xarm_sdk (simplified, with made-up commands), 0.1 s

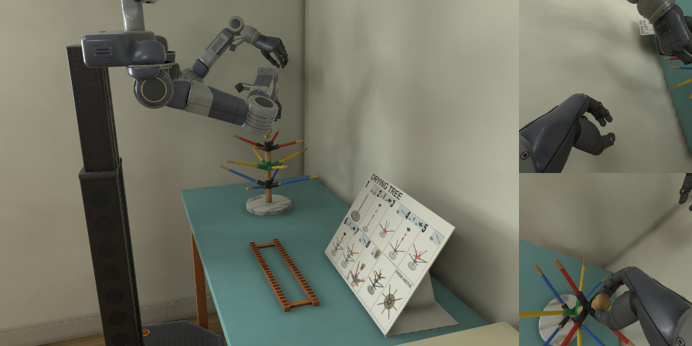R 463 191 319, 0 0 -100, 27 96 0, 26, tips 14 25 124, 23 66 125, 6 66 125, -10 43 56, -22 42 51. L 565 411 534, 56 16 -82, -53 82 -20, 18, tips 15 -30 124, 24 -64 126, 6 -64 125, -10 -40 66, -21 -39 60. Base. Camera 158 -1484 718, 15 94 -32, 99 -17 -3
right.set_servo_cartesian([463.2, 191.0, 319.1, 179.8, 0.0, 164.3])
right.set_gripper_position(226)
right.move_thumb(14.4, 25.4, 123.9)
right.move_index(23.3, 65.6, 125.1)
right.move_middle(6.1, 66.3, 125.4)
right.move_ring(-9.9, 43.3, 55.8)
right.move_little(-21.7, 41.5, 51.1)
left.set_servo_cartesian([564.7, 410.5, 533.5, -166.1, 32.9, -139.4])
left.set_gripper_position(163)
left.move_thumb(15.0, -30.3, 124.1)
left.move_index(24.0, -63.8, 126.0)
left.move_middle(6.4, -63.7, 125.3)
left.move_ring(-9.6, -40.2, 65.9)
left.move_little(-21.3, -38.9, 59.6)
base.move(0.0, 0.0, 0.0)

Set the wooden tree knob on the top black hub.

right.set_servo_cartesian([463.1, 190.7, 315.4, 179.8, 0.0, 164.3])
right.set_gripper_position(95)
right.move_thumb(16.4, 38.4, 120.9)
right.move_index(22.5, 59.8, 123.5)
right.move_middle(5.9, 59.7, 123.3)
right.move_ring(-10.0, 43.5, 55.5)
right.move_little(-21.0, 40.8, 51.6)
left.set_gripper_position(166)
left.move_thumb(14.9, -30.3, 124.1)
left.move_index(24.0, -64.6, 125.9)
left.move_middle(6.4, -63.6, 125.3)
left.move_ring(-9.7, -40.0, 65.4)
left.move_little(-20.8, -39.4, 59.8)
base.move(0.1, 0.0, 0.0)
